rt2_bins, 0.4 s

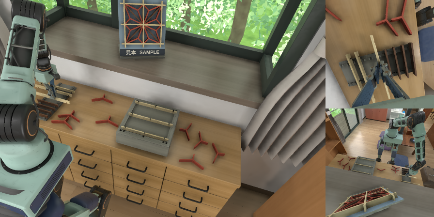R 499 289 63, 0 0 -100, -100 0 0, 5. Base. Camera -269 -451 934, 71 11 -69, 26 -96 12

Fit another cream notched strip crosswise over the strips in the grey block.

0 125 84 170 129 128 102 255 128 128 128
